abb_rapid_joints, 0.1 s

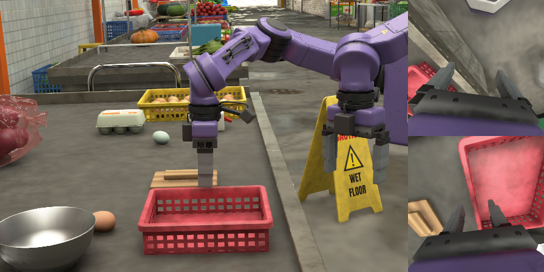R joints 116 31 52 64 -32 -95 97, 634 -274 785, 2 -2 -100, 71 70 0, 54. L joints 143 -7 36 82 3 -76 63, 501 -9 818, 0 0 -100, 0 100 0, 94. Torso joints 519. Camera 1403 554 1155, -66 -71 -24, -72 69 -4
T_ROB_R: MoveAbsJ [116.3,30.7,52.0,63.5,-31.8,-95.4,96.8], vmax, fine, tool0;
T_ROB_R: g_MoveTo 54.3;
T_ROB_L: MoveAbsJ [143.0,-7.3,36.2,82.5,3.5,-75.6,62.8], vmax, fine, tool0;
T_ROB_L: g_MoveTo 94.0;
Set_torso [518.8];

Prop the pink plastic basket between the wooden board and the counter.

T_ROB_R: MoveAbsJ [112.6,31.6,52.6,64.7,-36.1,-90.9,95.9], vmax, fine, tool0;
T_ROB_R: g_MoveTo 38.1;
T_ROB_L: MoveAbsJ [143.0,-7.3,36.2,82.5,3.4,-75.5,62.8], vmax, fine, tool0;
